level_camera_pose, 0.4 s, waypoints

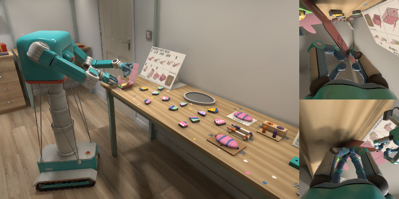R -265 578 1555, 78 53 33, 56 -83 1, 1, tips 0 -8 122, 8 0 123, 0 7 122, -7 0 123. L -136 500 1636, 73 7 -68, 50 61 61, 6, tips 0 0 123, 19 0 91, 0 -20 91, -19 0 90. Base. Camera 615, 1 42 91, 100 -1 0
R434644639578553533556417501001t500500500i500500500m500500500r500500500 L466625659573507432550561561006t500500500i500500500m500500500r500500500 B500500500

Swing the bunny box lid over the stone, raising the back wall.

R436644636564558550574437478000t500511493i482500489m500483489r517500489 L459621653560501420579513560006t500499500r500500501
